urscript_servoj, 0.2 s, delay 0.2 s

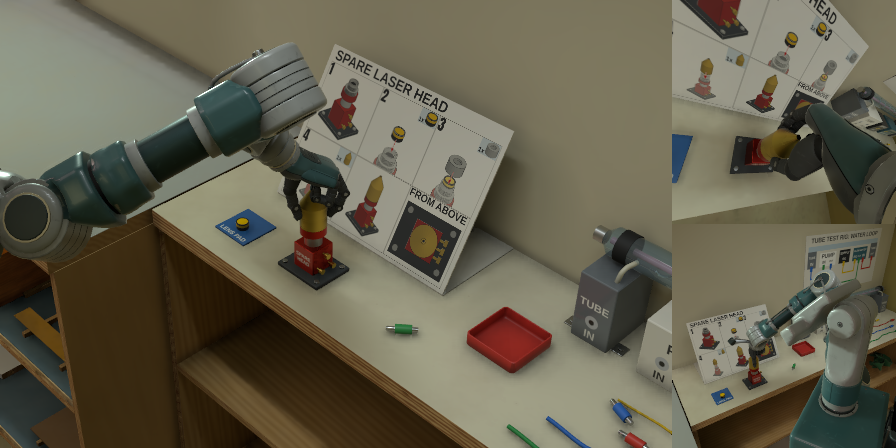R joints -41 127 12 110 64 -56 115, 512 -405 127, 1 1 -100, 56 -83 0, 38, tips 15 21 124, 25 74 125, 6 73 125, -10 41 57, -21 41 52. Torso joints 729. Base. Camera -966 -790 1222, 78 18 -59, 24 -97 1
servoj([-0.7116, 2.2237, 0.2024, 1.9153, 1.1090, -0.9856, 2.0013])
rq_move(153)
set_thumb([0.015, 0.021, 0.124])
set_index([0.025, 0.074, 0.125])
set_middle([0.006, 0.073, 0.125])
set_ring([-0.010, 0.041, 0.057])
set_little([-0.021, 0.041, 0.052])
set_torso([0.729])
set_base([0.000, 0.000, 0.0000])

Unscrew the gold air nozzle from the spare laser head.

servoj([-0.5567, 2.1192, 0.0457, 1.9416, 0.9866, -0.6820, 1.5962])
rq_move(193)
set_thumb([0.019, 0.053, 0.113])
set_index([0.022, 0.055, 0.121])
set_middle([0.006, 0.057, 0.120])
set_ring([-0.011, 0.042, 0.056])
set_little([-0.021, 0.042, 0.051])
set_base([0.000, 0.000, -0.0007])
